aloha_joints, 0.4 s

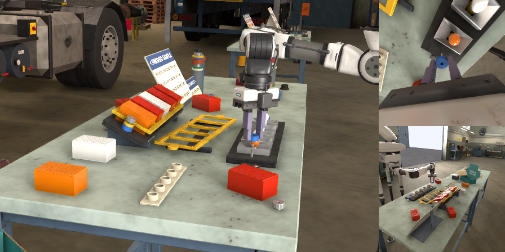R joints 16 96 -85 115 -82 92 146, 564 300 80, 0 1 -100, -72 -70 -1, 29. Torso joints 624. Base. Camera 464 1582 427, 20 -95 -25, -98 -21 4
[0.271, 1.672, -1.476, 2.014, -1.439, 1.601, 2.548, 0.26, 0.624, 0.000, 0.000, 0.000]

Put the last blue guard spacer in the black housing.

[0.262, 1.666, -1.506, 2.014, -1.459, 1.594, 2.554, 0.23, 0.624, 0.000, 0.000, 0.000]
